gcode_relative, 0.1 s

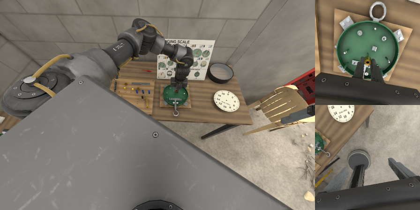R 422 -301 408, 0 0 -100, 0 -100 0, 110. L 558 175 71, 0 0 -100, 52 -86 0, 17. Base. Head 34 63. Camera 102 36 726, 37 26 -89, 56 -83 0

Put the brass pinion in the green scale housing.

T2 G91 G1 X-0.7 Y-0.6 Z-8.8 A0.0 B0.0 C0.0 S0.0
